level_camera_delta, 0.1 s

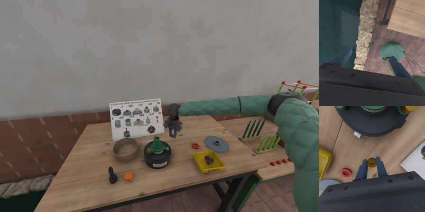R 98 545 629, 0 100 0, -86 0 52, 25. L -632 296 105, 0 100 0, 98 0 21, 110. Base. Camera 638, 0 44 90, 100 0 0

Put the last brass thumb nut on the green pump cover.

R490480474500452500476 L500500500500500500500 B500500500
